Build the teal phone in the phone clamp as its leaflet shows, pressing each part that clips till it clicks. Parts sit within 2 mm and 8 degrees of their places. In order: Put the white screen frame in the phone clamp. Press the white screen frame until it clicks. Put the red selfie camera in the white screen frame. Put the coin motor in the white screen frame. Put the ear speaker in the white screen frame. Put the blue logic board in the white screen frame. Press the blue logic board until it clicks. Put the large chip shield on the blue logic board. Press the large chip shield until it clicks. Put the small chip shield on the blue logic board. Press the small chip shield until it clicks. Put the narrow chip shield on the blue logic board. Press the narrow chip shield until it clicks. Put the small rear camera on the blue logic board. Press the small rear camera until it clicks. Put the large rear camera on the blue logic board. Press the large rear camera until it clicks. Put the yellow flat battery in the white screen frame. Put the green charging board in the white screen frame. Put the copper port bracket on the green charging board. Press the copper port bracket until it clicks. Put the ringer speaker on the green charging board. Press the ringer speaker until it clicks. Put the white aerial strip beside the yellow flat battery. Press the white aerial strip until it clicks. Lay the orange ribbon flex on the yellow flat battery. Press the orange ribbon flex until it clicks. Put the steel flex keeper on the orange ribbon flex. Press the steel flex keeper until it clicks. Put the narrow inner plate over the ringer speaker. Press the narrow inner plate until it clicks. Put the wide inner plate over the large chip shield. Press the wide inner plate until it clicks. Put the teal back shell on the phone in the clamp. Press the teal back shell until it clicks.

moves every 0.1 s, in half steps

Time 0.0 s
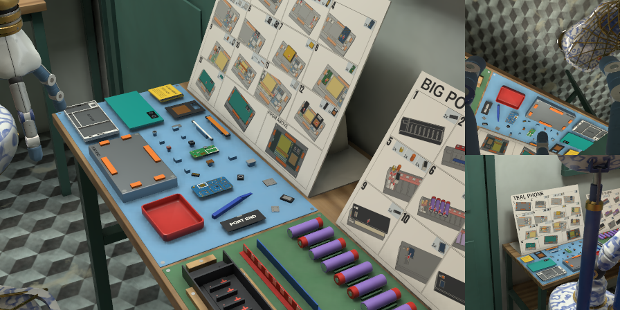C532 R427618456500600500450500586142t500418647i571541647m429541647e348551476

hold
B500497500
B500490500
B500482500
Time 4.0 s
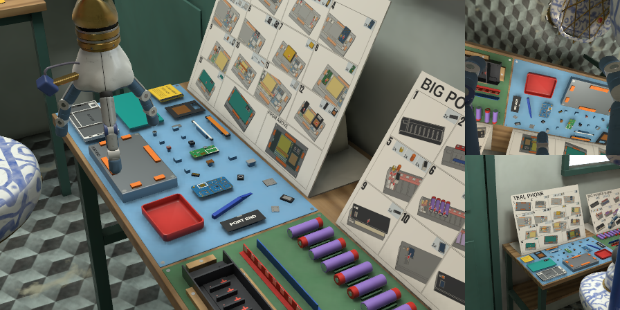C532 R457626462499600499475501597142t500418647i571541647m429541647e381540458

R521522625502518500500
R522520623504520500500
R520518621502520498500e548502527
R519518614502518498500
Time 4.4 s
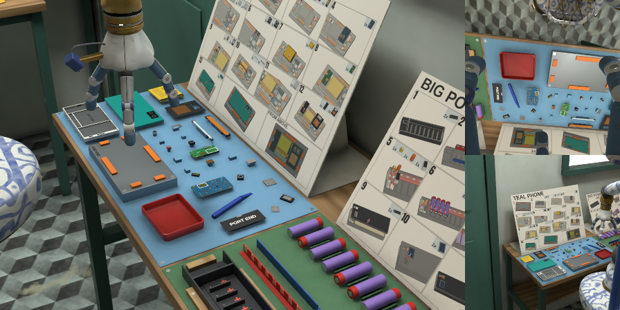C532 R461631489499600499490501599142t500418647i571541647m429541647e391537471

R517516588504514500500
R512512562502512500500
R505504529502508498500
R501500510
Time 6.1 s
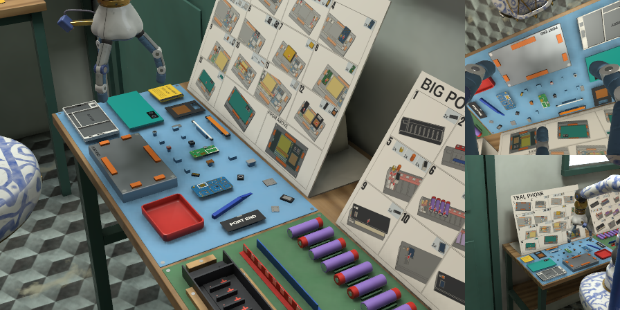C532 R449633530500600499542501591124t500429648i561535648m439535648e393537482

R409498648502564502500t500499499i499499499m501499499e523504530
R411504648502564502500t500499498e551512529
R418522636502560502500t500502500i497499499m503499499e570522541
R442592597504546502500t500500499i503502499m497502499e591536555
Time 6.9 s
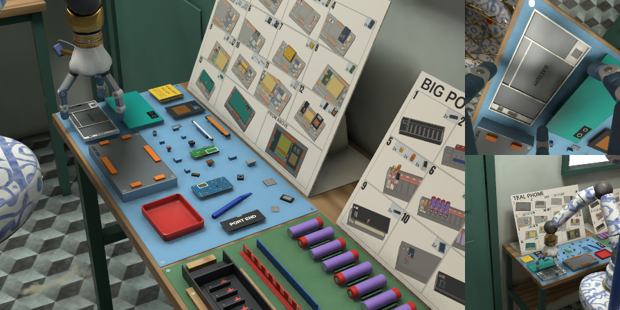C532 R427670567499600498587502550120t500431647i559534647m441534647e427555505

R494510499e510508499
Re500500496
R502500500
hold
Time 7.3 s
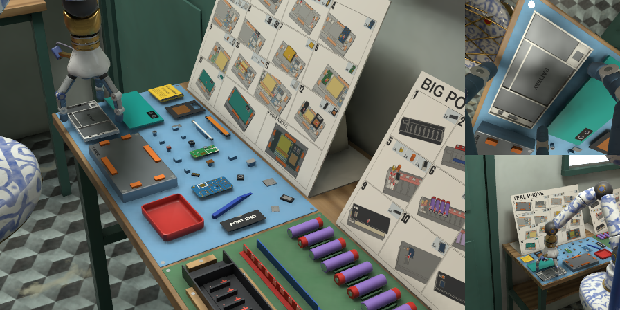C532 R426670567500600499587500549120t500432647i559534647m441534647e428556505

hold
R502504498
R507506495502498500500
R505508494e515508489
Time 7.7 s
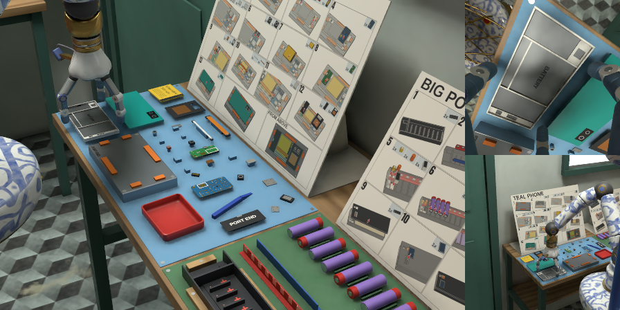C532 R427671566500600500587500550120t500432647i559534647m441534647e428556505

R502508498e519512494
R502508500e516512498
R500510500e514512499
R498510500e514512497
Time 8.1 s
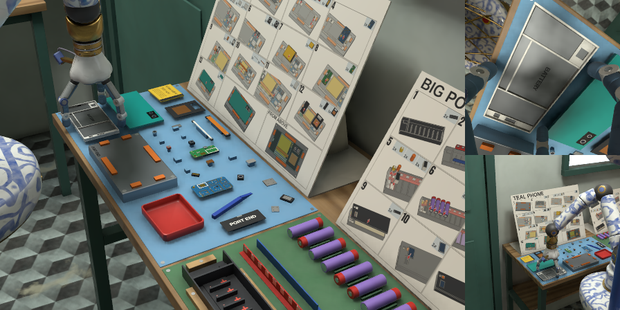C532 R427674566500600500587500550120t500432647i559534647m441534647e432559504

R498508500e512512497
Re508508497
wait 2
Rt500503500i499500500m501500500
Rt500502500
Rt500506500i494497501m506497501
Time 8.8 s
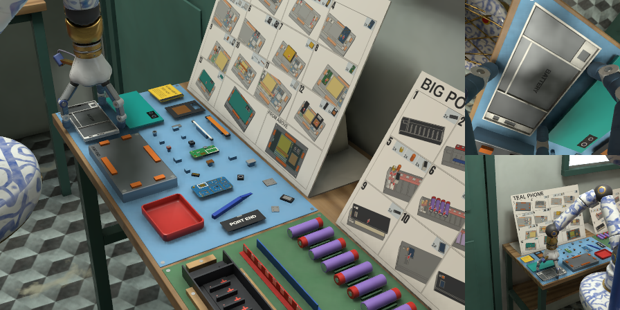C532 R427674566500600500587500550118t500433647i558534647m442534647e434560503

Rt500503500i497498500m503498500
Rt500501500i497498500m503498500
Rt500497500i501500500m499500500
Rt500499500i499499500m501499500
Rt500505500i493496500m507496500
Rt500504500i498499500m502499500
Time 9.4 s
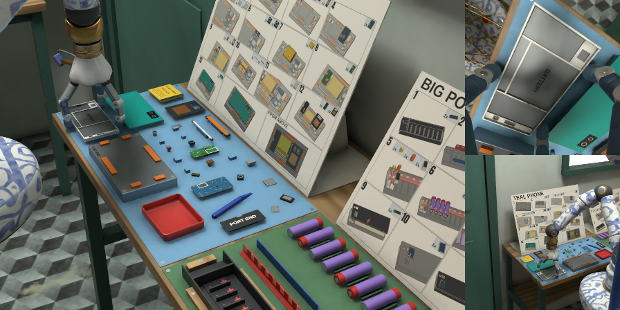C532 R427674566500600500587500550105t500437647i552530647m448530647e434560503

Rt500503500i498499500m501499500
Rt500507500i494496500m506496500
Rt500511500i488493500m513493500
Rt500513500i486492500m514492500
Rt500515500i486491499m514491499
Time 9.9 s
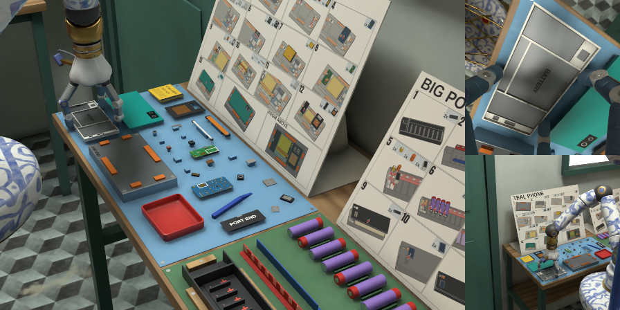C532 R427674566500600500586500550095t500439647i545529647m456529647e434560503

hold
Rt500512500i495493499m505493499
Rt500510500i502495500m498495500
Rt500508500i504496500m496496500
Rt500507500i505496500m495496500
Rt500505500i505497500m495497500
R500494500i505498500m495497500
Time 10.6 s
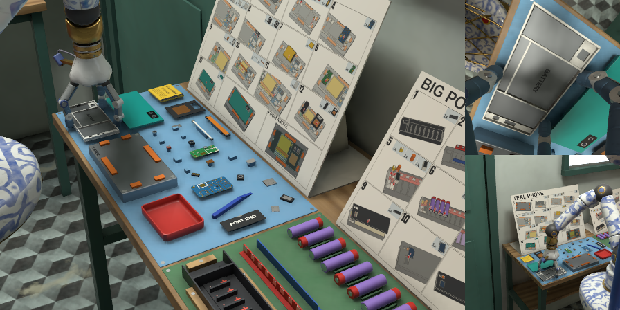C532 R427674566500600500586500550095t500439646i544529647m456529647e434560503

R500486498i505498500e505500488
R509472487t500505500i503498500m498498500e509498467
R519456472i502498500m498499500e499486448
R533460449t500504500e491480433
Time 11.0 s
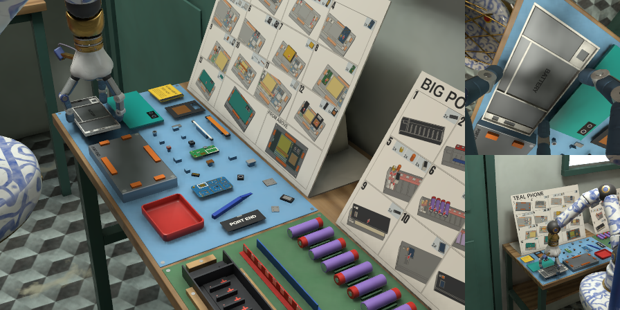C532 R429668563500600500587500550098t500439646i547530647m453529647e434559497

R548478426i501498500e490482423
R555492415500502502500e490488423
R557496411
R557498411i501499500
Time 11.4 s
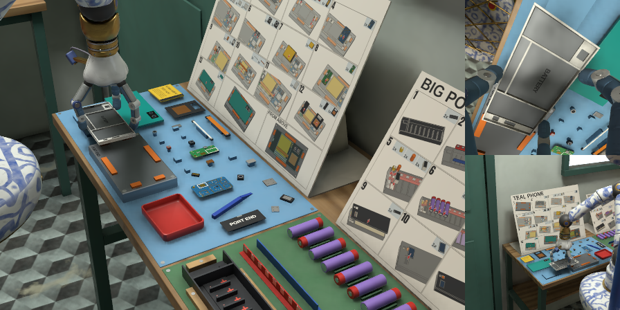C532 R439665548500600501587500550099t500439646i547530647m453530647e432556479

R555502413
R555506415
R555508415m499499500
R543508432
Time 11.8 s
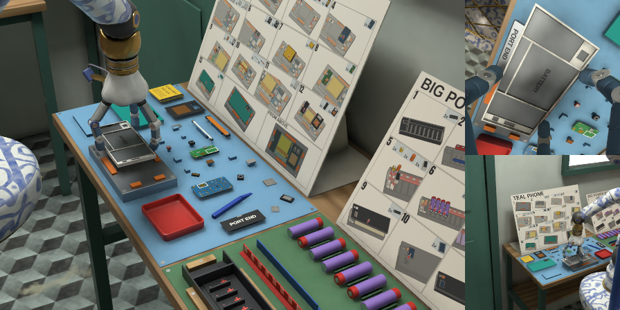C532 R453666527499600501587500550099t500440646i548530647m452530647e429557464

R529508453i501498500m500498500
R517506474i501499500m499499500
hold
hold
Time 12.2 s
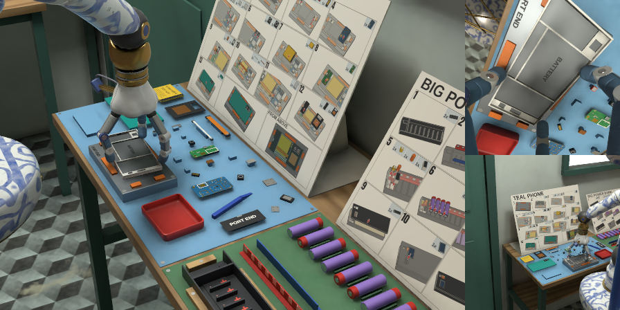C532 R457667520499600501587500550099t500443646i551529646m451528647e429558460

hold
R500498500t500496500i501502500m496503500
R500496504t500490500i507506500m491505500
R496496520496508500500t500489500i509506500m490506500
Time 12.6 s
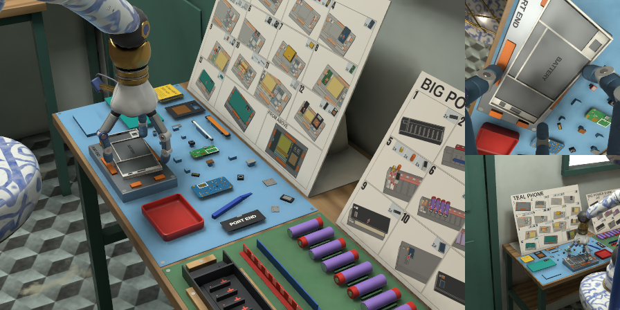C532 R457667521499600500587500549111t500436646i555532647m445532647e429558460

R491498531496514498500t500493500i507504500
R492500523498510498500i503501500
hold
hold
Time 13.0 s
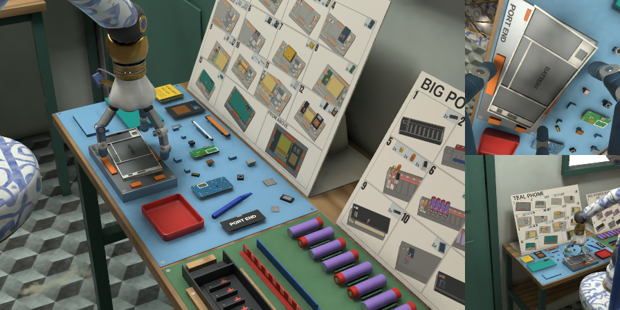C532 R456667524500600499590500543121t500432646i560534647m441534647e429557465

hold
R500500502500502502500
R500502502502506502500
R500508502
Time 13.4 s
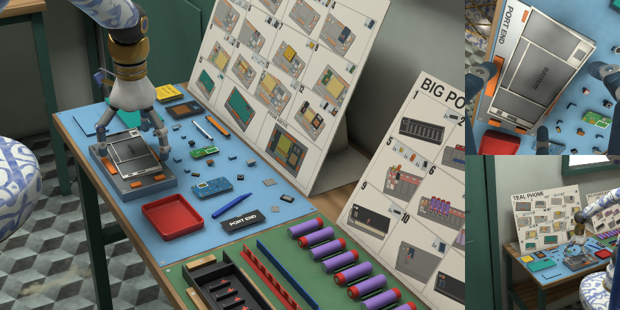C532 R456667525499600500591501541121t500432646i560534647m441534647e430557465

R500510500
R500510500
hold
R500502500
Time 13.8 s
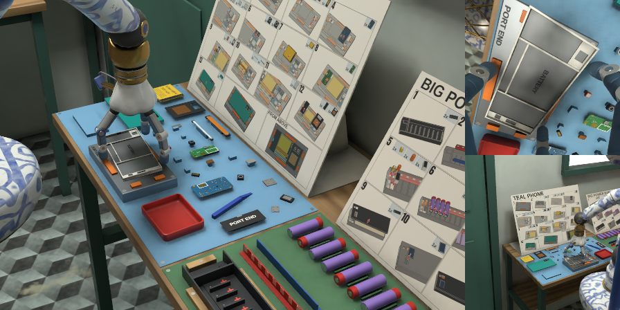C532 R456669525499600500591501541121t500432646i560534647m441534647e431558465

Rt500505500i497499500m502499500
Ri496498500m504498500
Ri496498500
Rt500499500i499499500m500499500
Rt500502501i495497501m504497501
Rt500499500i498499500m501499500
Rt500501500i497498500m503499500
Rt500506500i491495500m508496500
Rt500504500i499499500m502499500
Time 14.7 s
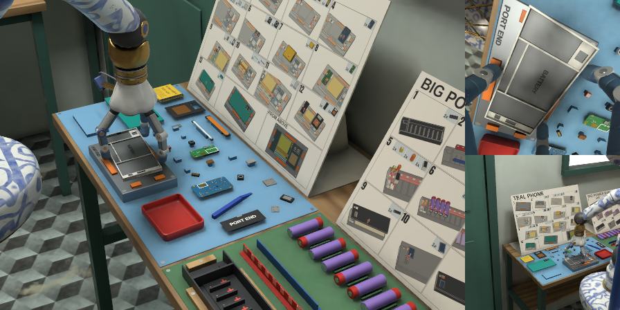C532 R456669525499600500591501541108t500436647i553530647m446531647e431558465

Ri497498500m503498500
Rt500507500i493495500m507495500
Rt500512501i486492500m514491500
Ri488493500m512492500
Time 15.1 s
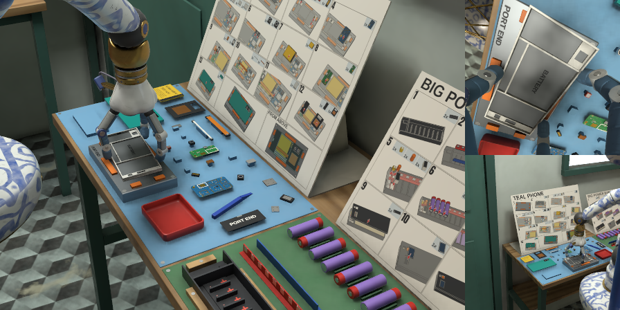C532 R456669525499600500591501541095t500440647i544528647m454529647e431558465

Rt500516500i488491499m512490499
Rt500513499i495492499m505492499
Rt500510499i499494499m502494499
Rt500507500i502495500m499494500
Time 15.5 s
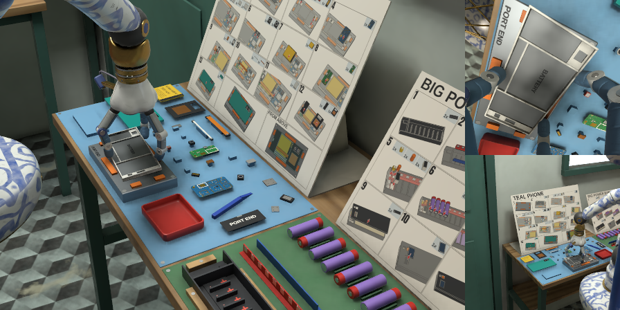C532 R456668525499600500591501541089t500445646i543526647m455527647e431558465

Rt500504501i500498500m500498500
R498504498500500498500t500504501i496498500m504497500
Rt500503500i497498499m503498499
R501506494500498498500i498498500m502498500
R503506490500496498500t500502500i499498500m501498500
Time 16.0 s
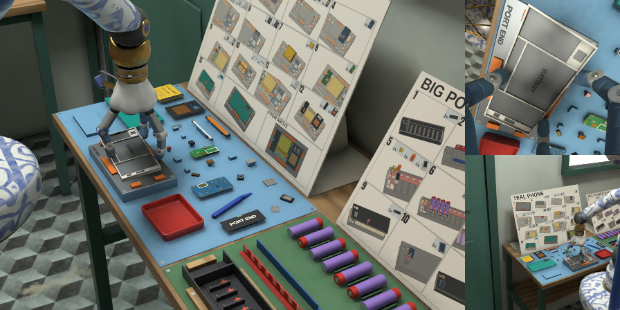C532 R456669525498600499591502542088t500447646i543526647m455527647e431558465

R503504488500494498500
R503504488500494496500i499498500m500498500
R503504488500494496500t500501500
R503504488500492498500i500498500
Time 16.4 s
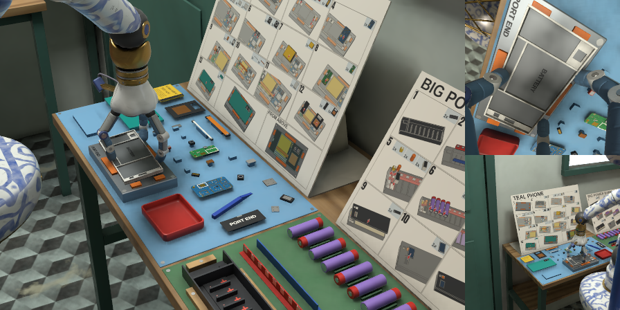C532 R456669522499600499589502546088t500446646i543526647m455527647e430558463

R503504490
R503502492502496498500
hold
R500502498
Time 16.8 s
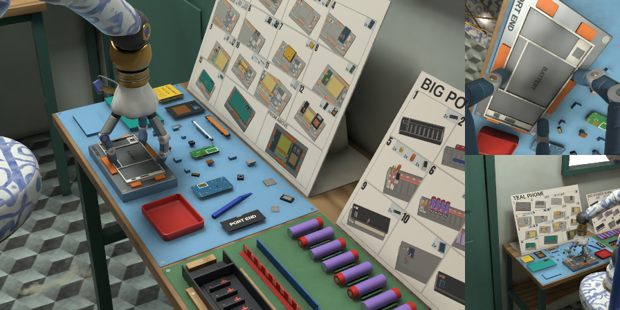C532 R457669521499600500588501548087t500447646i543525647m455527647e430559462

Ri499500500
hold
R500502500500500498500
R500500500t500498501i503501500m497501500
R500496500t500493501i508504500m493503500
R500490500t500490500i512507500m490505500
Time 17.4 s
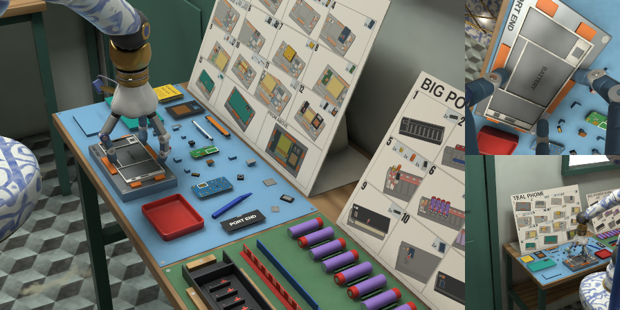C532 R457668521499600500588501548092t500445647i546526647m453527647e430558462

R500486500t500490500
Rt500495500m495503500
hold
R500500500
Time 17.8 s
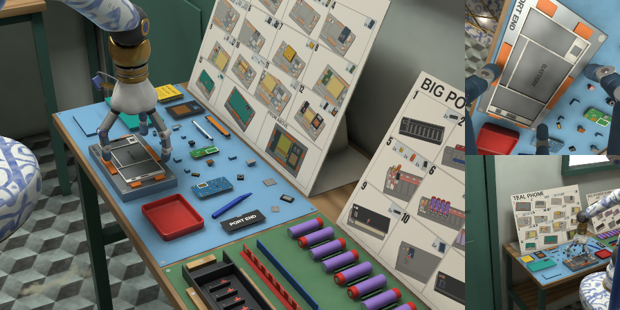C532 R457667521500600500588500548112t500436647i555532647m445532647e429557461

hold
Rt500506500i498499500m502499500
R496502498t500511500i493496500m507496500
R494504497t500512500i490494500m510494500
R494504497i490494500m510494500
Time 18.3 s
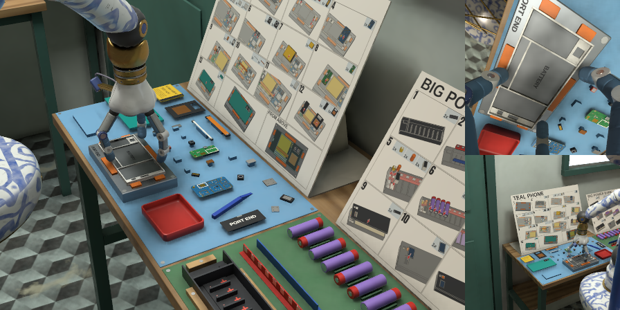C532 R456667521500600500588500548093t500447647i548528647m452527647e428557461

R494502497t500504500i490494500m510494500
R494500495t500503500i490494497m510494497
R494500495t500504499i490494493m510494493
R494500495t500507499i490494489m510494489
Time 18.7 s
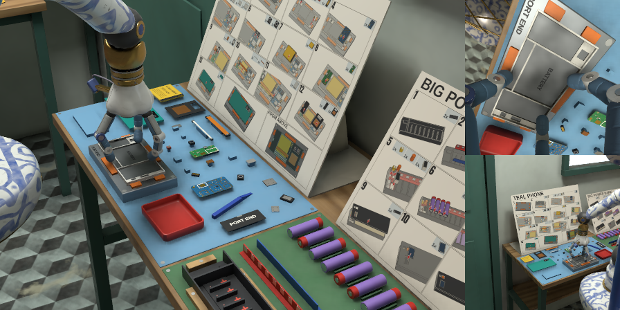C532 R455667520500600500588500548069t500452646i534520642m465520642e428557461

R494498497t500511494i489494489m511494489
R494498497t500512490i496498494m504498494
R496500498t500512488i497498497m504498497
R496504498t500510493m501499499
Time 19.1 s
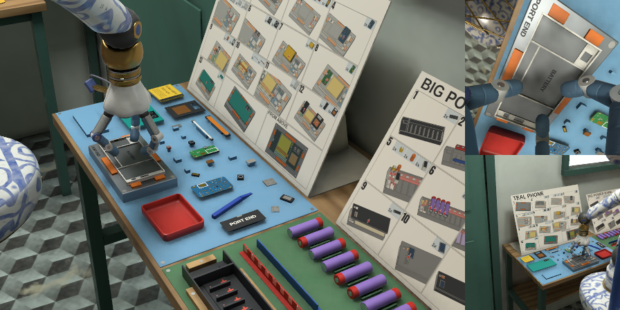C532 R454667520500600500588500548049t500466637i527516634m472516634e427556461

R496508498t500509500i490494495m511494495
R496510498t500496502i498499499m502499499
R496510498t500497498
R498510498t500499497
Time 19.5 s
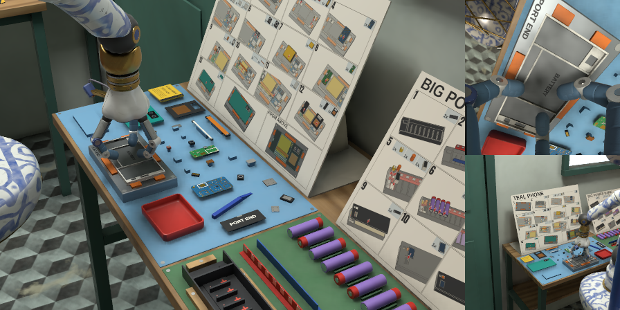C532 R453670519500600500588500548042t500468634i524514632m476514632e427556461

R500512500i501501501
R500510500t500506498i491495495m509495495
R498508500t500499500i501500501m499500501
R498508500t500500499i503501501
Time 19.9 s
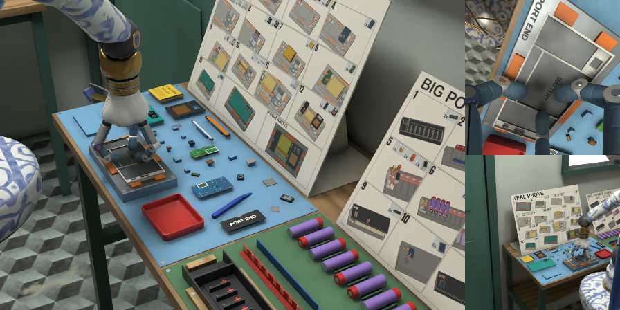C532 R453672519500600500588500548036t500471633i522512631m478512631e429557461

R500510500t500499500
R500512500
R500516500t500500501m498502501
R502522500
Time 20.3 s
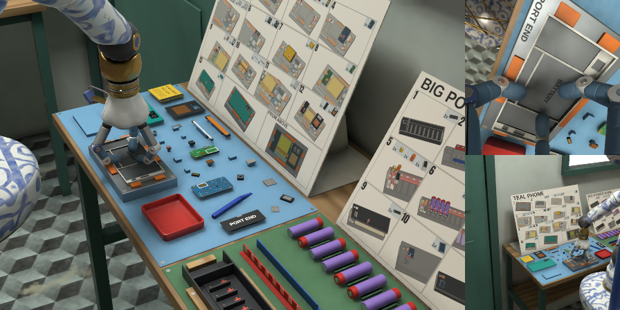C532 R453673519500600499588501548040t500472630i525514632m476514630e430558462

R502524500
Rt500499504m497502504
R502522498
Rt500499505m496502505
Rt500498506m496502506
R502520500
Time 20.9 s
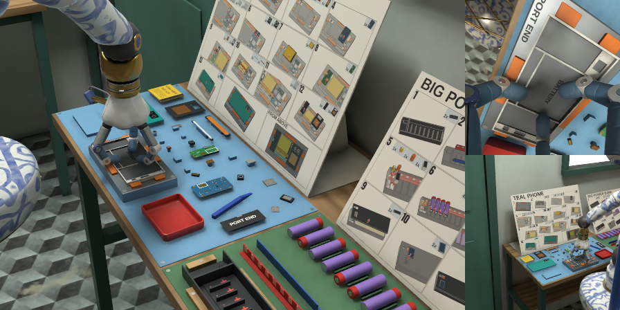C532 R452673519499600498588502548040t500472630i525514632m476514630e430558462

R502506500t500497506m495502506
R502490500t500493507i503502501m491504507
R502482500t500491506m490505506
R502478500502496498500t500502500i497499500m502499501
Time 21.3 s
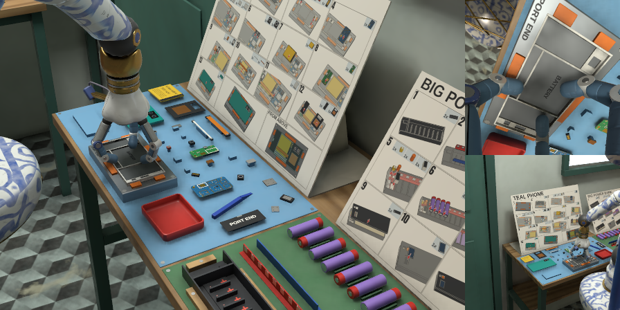C532 R453670519499600499588501548052t500466637i527515633m469518637e428557461

R507486507502482498500t500512496i491495500m510495497
R516498516500464500500t500513496i489494500m510494496
R527502529500448500500t500512497i489494499m506496497
R536500538500438500500t500508499i495497500m507496499
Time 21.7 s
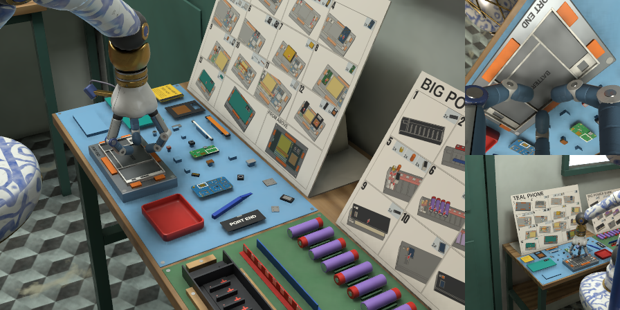C532 R457669524500600500568500573024t500481633i516509633m479512633e432561460

R538500542500436500500t500506499i495497499
R538502542500436500500t500503500i497498500m505497500
R538502540500436498500i498499500m505497499
R536504538500438498500t500502498i495497497m506497496
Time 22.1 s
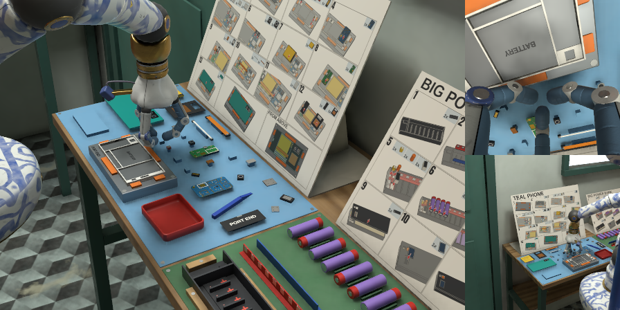C532 R466669533500600500525500597014t500486633i512507633m486508633e442570463

R527514531500446498500t500509494i486492490m514492490
R518522520500458498500t500501499i498499499m502499499
R509516509500476500500t500497502i505503503m497502503
Rm495503505
